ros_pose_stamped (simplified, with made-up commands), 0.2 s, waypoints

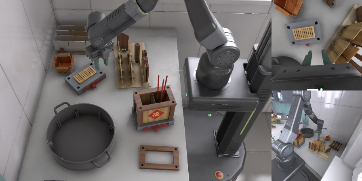R 546 -8 923, 0 0 -100, -76 -65 0, 33. Camera 393 872 1893, 0 -61 -79, -100 -2 1
pose: {position: {x: 0.5463, y: -0.0078, z: 0.9232}, orientation: {x: -0.909, y: 0.416, z: -0.001, w: 0.001}}
gripper: {position: 0.0334}

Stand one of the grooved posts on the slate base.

pose: {position: {x: 0.5088, y: -0.0385, z: 0.9417}, orientation: {x: -0.898, y: 0.440, z: -0.001, w: 0.001}}
